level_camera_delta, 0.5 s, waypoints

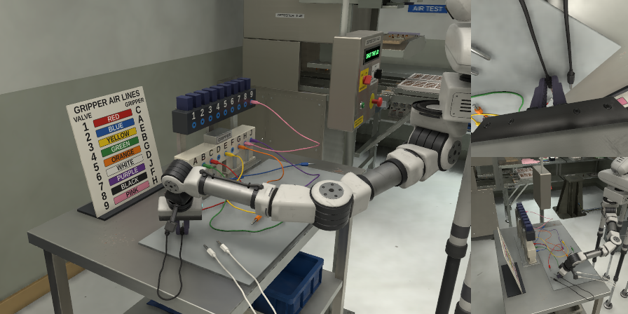R -148 628 1091, -4 90 43, -100 -2 -6, 12. Base. Camera 652, 0 35 93, 100 0 0

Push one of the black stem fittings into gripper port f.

R509410509500500500488 B500499500
